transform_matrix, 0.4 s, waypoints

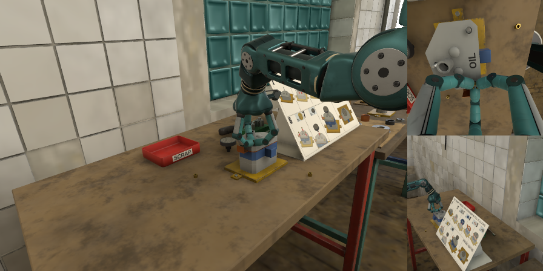R 542 -80 89, -1 0 -100, -88 48 1, 5, tips 0 -11 135, 10 6 135, -9 5 135. Base. Camera 101 353 346, 79 -51 -34, -56 -83 -8
matrix: -0.480 -0.877 -0.012 0.542 -0.877 0.480 -0.004 -0.080 0.009 0.009 -1.000 0.089; gripper: 0.005; thumb: 0.000 -0.011 0.135; index: 0.010 0.006 0.135; middle: -0.009 0.005 0.135
base: 0.000 0.000 0.000

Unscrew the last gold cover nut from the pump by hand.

matrix: -0.634 -0.773 -0.005 0.542 -0.773 0.634 0.003 -0.081 0.001 0.006 -1.000 0.090; gripper: 0.009; thumb: 0.000 -0.013 0.135; index: 0.011 0.006 0.135; middle: -0.010 0.005 0.135
